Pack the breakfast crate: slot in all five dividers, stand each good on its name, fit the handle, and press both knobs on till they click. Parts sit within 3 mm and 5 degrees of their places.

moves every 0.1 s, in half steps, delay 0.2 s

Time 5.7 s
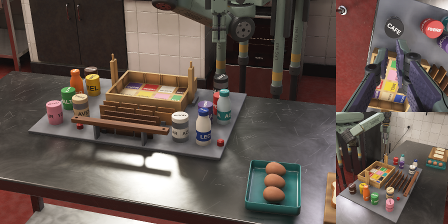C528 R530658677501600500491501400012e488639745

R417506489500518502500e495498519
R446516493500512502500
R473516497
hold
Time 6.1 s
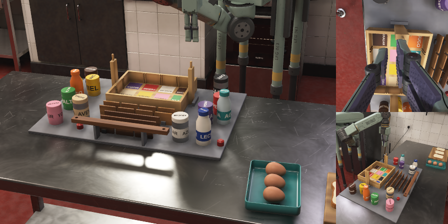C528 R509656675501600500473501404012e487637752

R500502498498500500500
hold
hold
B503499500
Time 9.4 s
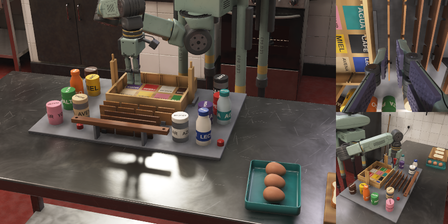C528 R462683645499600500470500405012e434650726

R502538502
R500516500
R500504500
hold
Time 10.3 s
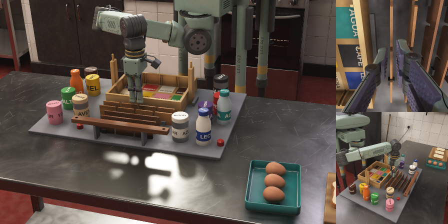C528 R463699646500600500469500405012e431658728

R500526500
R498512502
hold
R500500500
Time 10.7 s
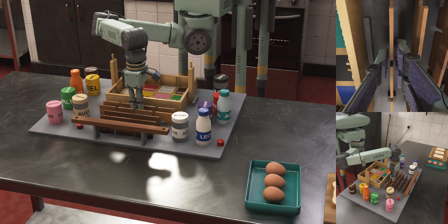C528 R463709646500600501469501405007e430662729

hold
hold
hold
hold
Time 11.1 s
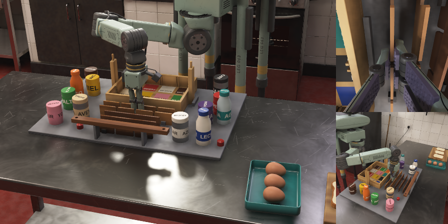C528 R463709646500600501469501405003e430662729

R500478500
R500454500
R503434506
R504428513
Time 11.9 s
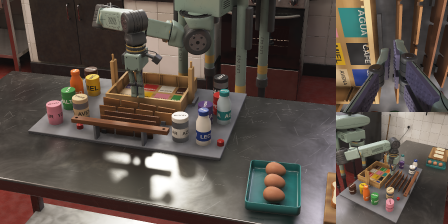C528 R465693650500600500469500405002e432655731

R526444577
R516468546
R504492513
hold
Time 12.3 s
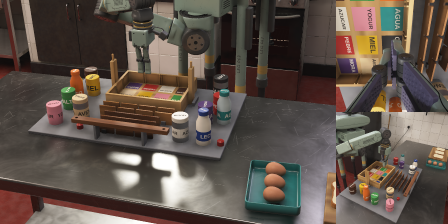C528 R470679667499600499469499405000e433649744

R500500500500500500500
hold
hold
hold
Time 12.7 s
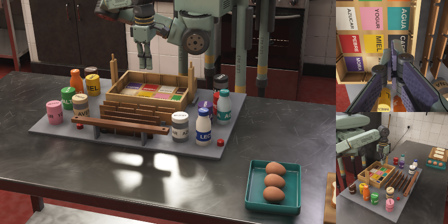C528 R471678669499600499469499405000e433649745

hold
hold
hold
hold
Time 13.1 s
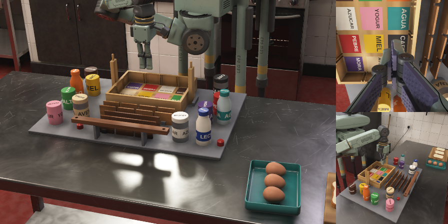C528 R471678669499600499469499405000e433649745

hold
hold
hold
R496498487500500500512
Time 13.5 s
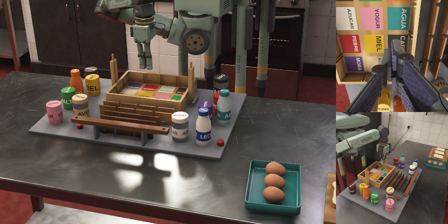C528 R471678669499600499469499405000e433649745

R491498471
R483512452
R479532439
R478550433500498500500
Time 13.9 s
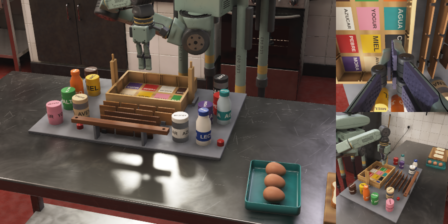C528 R470678666500600499469499405001e434648743

R478558435500498500500
R480560443500500500500
R484556456
R491544475
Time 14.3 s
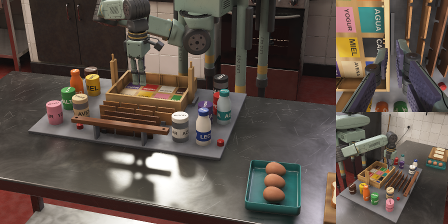C528 R465687653500600500470500405012e433652732

R498530488
R499514496
R500504500
hold
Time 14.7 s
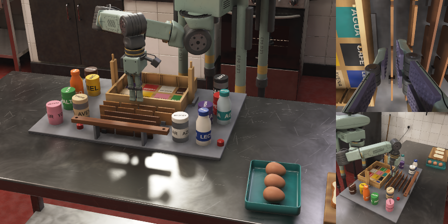C528 R463697646500600500469500405012e432657728

hold
R500526500
R500550500
R500554500
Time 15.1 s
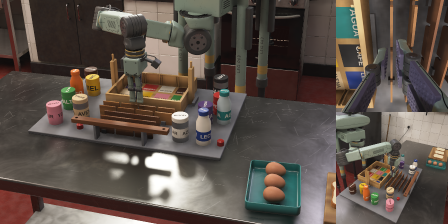C528 R463697646500600500470500405012e432657728

R500544500500500500488
R500524500
R500510502
R500502500
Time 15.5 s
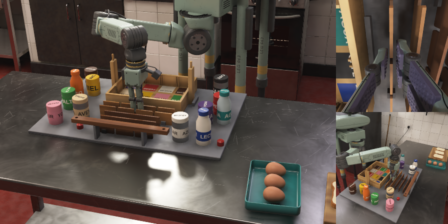C528 R463708646500600500469500405012e430662729

hold
hold
hold
hold
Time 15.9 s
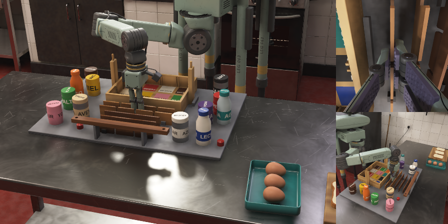C528 R463709646500600500469500405003e430662729

R500480500
R500456500
R501438504
R504432513
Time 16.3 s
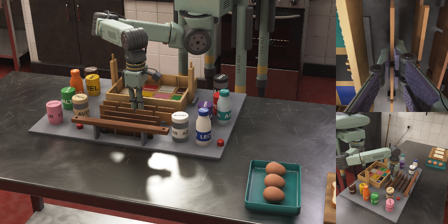C528 R463707646500600500469500405003e430662729

R513444540
R522456567
R528472586
R532482598500500500500e508478588
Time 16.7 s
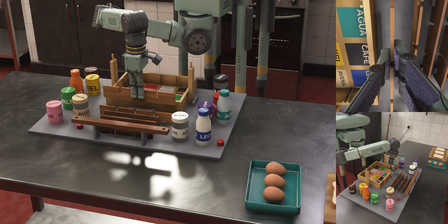C528 R464694650500600500469499405003e432655732

R534490600e516470599
R534492600e517482593
R533500594e511506581
R529512582e507518572
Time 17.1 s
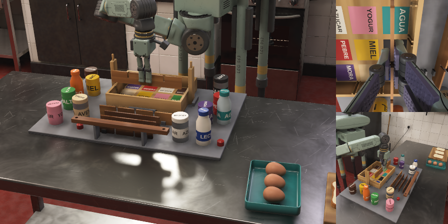C528 R471689670499600498470498405003e433651750

R518522558
R510524531
R504516511
hold
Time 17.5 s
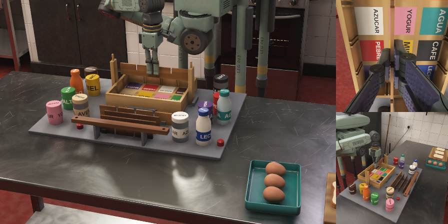C528 R476691687499600499469498405003e435653765

hold
hold
R500508498498500500500
R502516500
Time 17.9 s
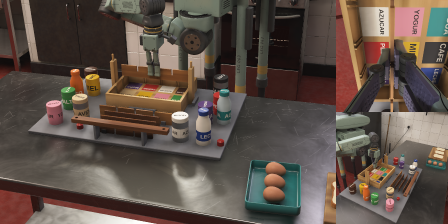C528 R477693689499600499470499405003e435654766

R500518500
R500516500
R500520500
R500528500
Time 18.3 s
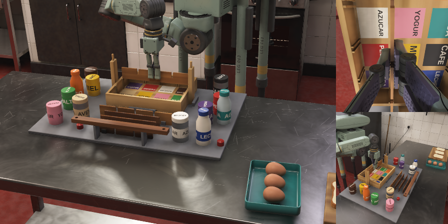C528 R477696688499600499470498405003e435656766

R500538500
R500540500
R500532500
R500522500
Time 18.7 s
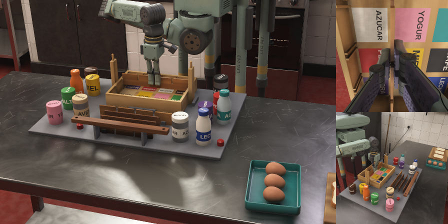C528 R477703688499600499469499405003e434659767

hold
hold
R500502500500500500510
R500502500500500500506
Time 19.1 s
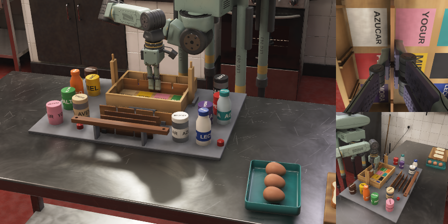C528 R477707688499600498469498405003e433661767

hold
hold
R500496500
R500480500
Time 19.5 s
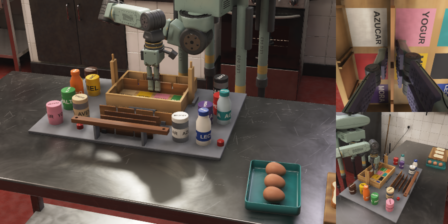C528 R477707688499600498469498405012e433661767

R500458500
R500440498
R498432490
R490444467
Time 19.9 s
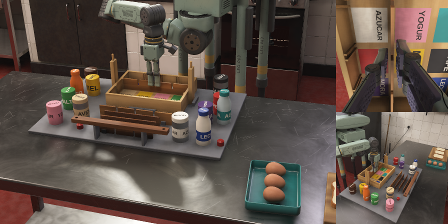C528 R477701688499600498469498405012e434659767

R479462441
R471482420
R469494406
R468502400500500500500e497482417
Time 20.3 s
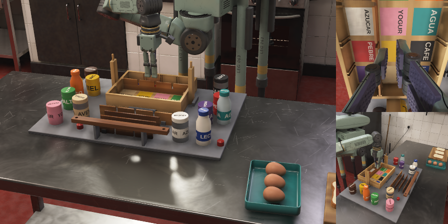C528 R474690680499600499469499405012e434653760

R468504400500500500500
R466506402
R466508402500500500500
R470516410
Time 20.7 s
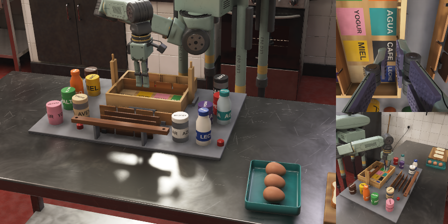C528 R467690658500600500469500405012e433649742

R474526423
R483530448
R491528475
R496518491
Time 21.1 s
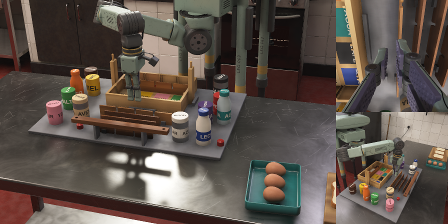C528 R461694640501600501469501405012e434650725

hold
hold
hold
R498526500
R498550500
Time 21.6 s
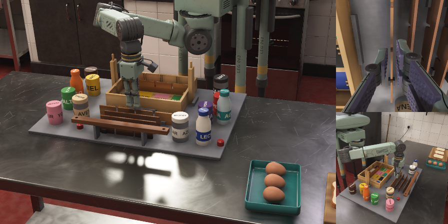C528 R461697638500600500469500405012e434652723

R500556500
R500544500500502500488
R500526500
R500510500
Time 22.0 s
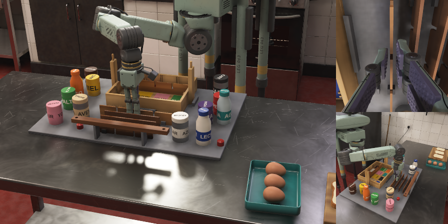C528 R461706638500600500469500405012e433656723

R500502500
hold
hold
hold
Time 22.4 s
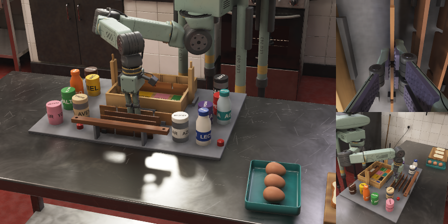C528 R461709638500600500469500405003e432658723

hold
R500478500
R500454500
R501434506
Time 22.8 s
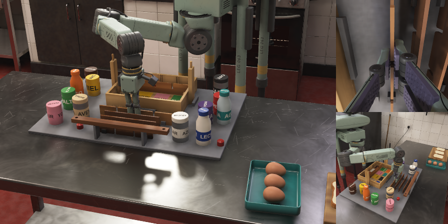C528 R461709638500600500469500405003e432658723

R507430517
R514440546
R524456575
R531472596498498500500
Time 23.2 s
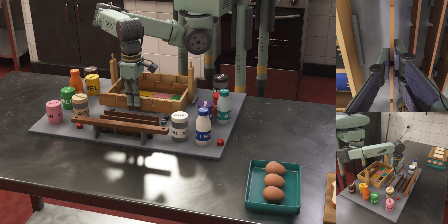C528 R461696640500600500469500405003e434652725

R534484600
R534498598
R530508588
R521518561
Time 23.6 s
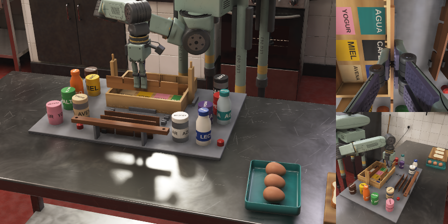C528 R467689658499600498469498405003e433649741

R512524534
R504518513
R501506504
hold
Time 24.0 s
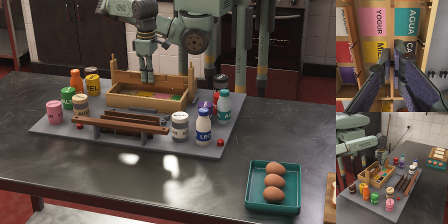C528 R472692672500600498469498405003e433652752

hold
R500510500
R500516500
R500516500
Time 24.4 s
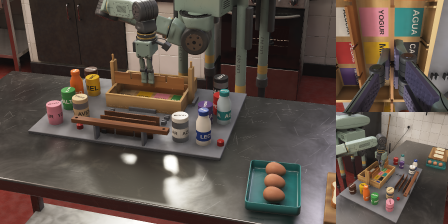C528 R472693673500600499469499405003e433652753

R500516500
R500522500
R500530500
R500538500
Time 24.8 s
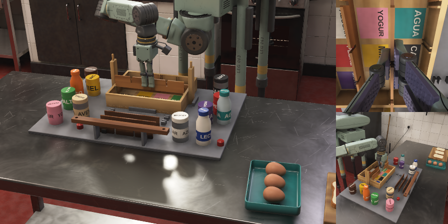C528 R472697673500600499469499405003e432654753

R500538500
R500532500
R500522500
R500512500
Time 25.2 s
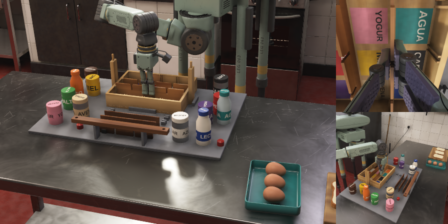C528 R472705673500600499470499405003e431657753

hold
hold
R500502500500500500510
R500502500500500500506
hold
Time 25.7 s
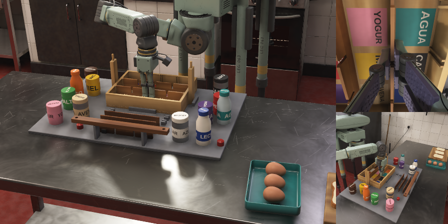C528 R472707673500600499469499405003e431658753

hold
R500488500
R500466500
R500446498
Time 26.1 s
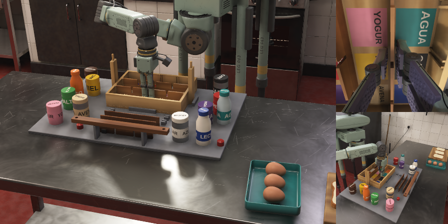C528 R472707673500600499469499405012e431659753

R499432496
R494436479
R483454448
R474478421
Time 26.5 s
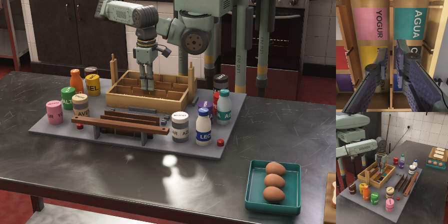C528 R472697672500600499469499405012e432654753

R469492404
R466502400
R465504395
R466512400500500502500
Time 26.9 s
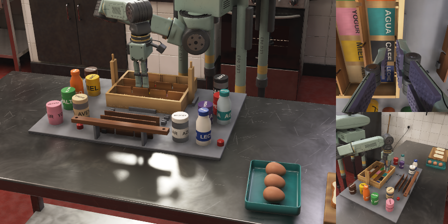C528 R467690657500600499469499405012e433650739

R469522408
R477528431
R484530458
R493524481
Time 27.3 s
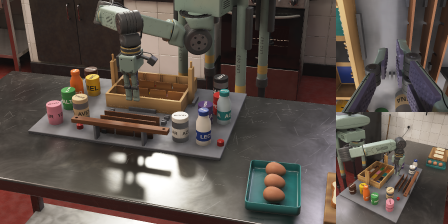C528 R460692636500600501469501405012e435651721

R497514494
hold
hold
hold
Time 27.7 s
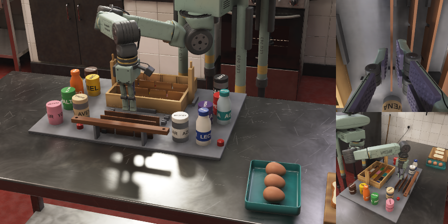C528 R458697630500600500469500405012e436653716

R500526500
R500550500
R500554500
R500544500500500500488
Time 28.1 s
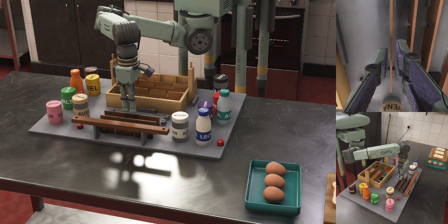C528 R458699630500600499469499405012e435654716

R502526502
R500512500
hold
hold
